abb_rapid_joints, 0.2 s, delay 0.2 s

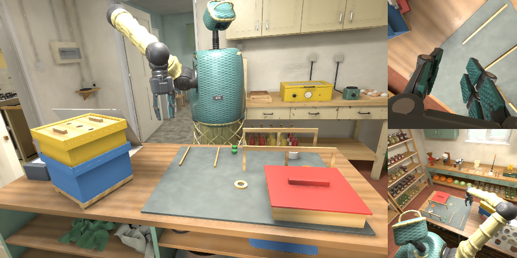R joints 147 33 31 109 -49 -64 17, 693 -225 269, 0 0 -100, -40 92 0, 42. Torso joints 608. Base. Camera 1518 -20 497, -94 -10 -34, -8 99 -7
MoveAbsJ [146.8,33.1,31.0,108.5,-48.8,-63.9,17.1], vmax, fine, tool0;
g_MoveTo 41.8;
Set_torso [608.4];
Set_base [0.0,0.0,0.0];

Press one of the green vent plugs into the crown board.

MoveAbsJ [146.8,25.4,32.5,114.6,-45.7,-56.2,34.1], vmax, fine, tool0;
Set_base [0.0,0.1,0.0];
